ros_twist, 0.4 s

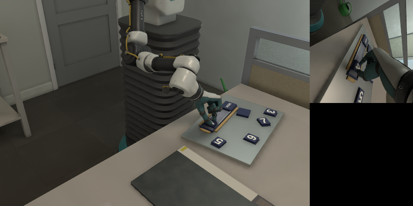R 526 -308 790, 41 5 -91, -7 100 2, 9, tips 13 31 123, 15 66 125, 6 44 66, -10 42 60, -21 40 54. Base. Camera 1008 -1117 1419, -59 62 -52, 72 69 0

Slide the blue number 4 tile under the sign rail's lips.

twist: {linear: {x: 0.008, y: 0.000, z: 0.003}, angular: {x: 0.00, y: 0.01, z: -0.15}}
gripper: {position: 0.008}
thumb: {thumb_x: 0.000, thumb_y: 0.000, thumb_z: 0.000}
index: {index_x: 0.000, index_y: 0.000, index_z: 0.000}
middle: {middle_x: 0.000, middle_y: 0.000, middle_z: 0.000}
ring: {ring_x: 0.000, ring_y: 0.000, ring_z: 0.000}
little: {little_x: 0.000, little_y: 0.000, little_z: 0.000}
cmd_vel: {linear: {x: 0.000, y: 0.000}, angular: {z: 0.000}}
